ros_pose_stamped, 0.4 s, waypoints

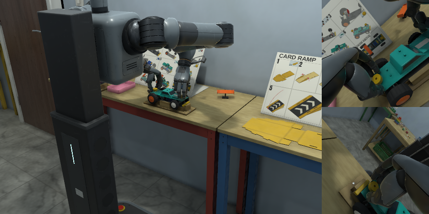R 420 -120 85, -4 0 -100, -95 -31 3, 30, tips 17 24 123, 26 70 124, 6 70 124, -13 40 66. L 414 56 85, 4 -1 -100, -99 10 -4, 29, tips 17 -24 123, 26 -70 125, 6 -70 124, -13 -40 66. Base. Camera -785 -937 673, 71 57 -41, 61 -79 -4
right_pose: {position: {x: 0.4201, y: -0.1203, z: 0.0849}, orientation: {x: 0.810, y: -0.586, z: -0.015, w: 0.009}}
right_gripper: {position: 0.0296}
right_thumb: {thumb_x: 0.0168, thumb_y: 0.0235, thumb_z: 0.1234}
right_index: {index_x: 0.0256, index_y: 0.0697, index_z: 0.1243}
right_middle: {middle_x: 0.0056, middle_y: 0.0696, middle_z: 0.1242}
right_ring: {ring_x: -0.0131, ring_y: 0.0398, ring_z: 0.0662}
left_pose: {position: {x: 0.4141, y: 0.0564, z: 0.0848}, orientation: {x: -0.671, y: 0.741, z: -0.017, w: 0.009}}
left_gripper: {position: 0.0294}
left_thumb: {thumb_x: 0.0171, thumb_y: -0.0241, thumb_z: 0.1232}
left_index: {index_x: 0.0256, index_y: -0.0700, index_z: 0.1248}
left_middle: {middle_x: 0.0056, middle_y: -0.0699, middle_z: 0.1243}
left_ring: {ring_x: -0.0131, ring_y: -0.0403, ring_z: 0.0664}
base: {forward: 0.0000, left: 0.0000, turn_left: 0.000}

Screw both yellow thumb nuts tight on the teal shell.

right_pose: {position: {x: 0.4198, y: -0.1202, z: 0.0853}, orientation: {x: 0.922, y: -0.387, z: -0.013, w: 0.015}}
right_gripper: {position: 0.0284}
right_thumb: {thumb_x: 0.0169, thumb_y: 0.0232, thumb_z: 0.1234}
right_index: {index_x: 0.0251, index_y: 0.0693, index_z: 0.1242}
right_middle: {middle_x: 0.0056, middle_y: 0.0693, middle_z: 0.1243}
right_ring: {ring_x: -0.0133, ring_y: 0.0399, ring_z: 0.0660}
left_pose: {position: {x: 0.4136, y: 0.0545, z: 0.0849}, orientation: {x: -0.819, y: 0.573, z: -0.015, w: 0.017}}
left_thumb: {thumb_x: 0.0171, thumb_y: -0.0239, thumb_z: 0.1233}
left_index: {index_x: 0.0253, index_y: -0.0701, index_z: 0.1247}
left_middle: {middle_x: 0.0056, middle_y: -0.0693, middle_z: 0.1244}
left_ring: {ring_x: -0.0132, ring_y: -0.0403, ring_z: 0.0666}
base: {forward: 0.0000, left: 0.0000, turn_left: 0.001}
